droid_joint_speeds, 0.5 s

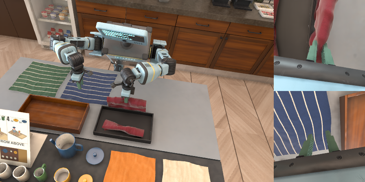R joints 160 40 -98 90 -69 100 -41, 574 -234 114, 0 0 -100, 100 1 0, 33. L joints 153 14 -96 69 110 -97 -37, 618 74 89, -1 0 -100, -100 4 1, 13. Torso joints 160. Base. Camera 1393 156 1010, -69 -2 -73, -12 99 9

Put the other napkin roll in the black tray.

[0.00, 0.00, 0.00, 0.00, 0.00, 0.00, 0.00, 0.70, -0.07, -0.10, -0.07, -0.35, -0.04, 0.01, -0.28, 0.93, 0.000, 0.000, 0.000, 0.000]
